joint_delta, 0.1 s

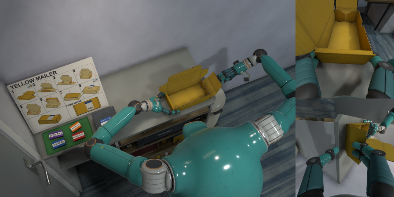R joints 23 65 -13 84 124 -82 -92, 419 -319 906, 4 85 -53, -8 53 84, 32, tips 0 -23 145, 12 27 146, -12 25 146. L joints 61 50 -70 101 119 -29 28, 420 -31 879, 1 -88 -47, -100 -1 0, 105, tips 0 60 146, 12 -64 148, -12 -62 147. Torso joints 481. Base. Camera -247 338 2332, 45 -16 -88, -39 -92 -4

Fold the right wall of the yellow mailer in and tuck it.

R501499497518498511516503t500499500i500502500m500502500 L502500495501496505506485t500473500i500512503m500524502
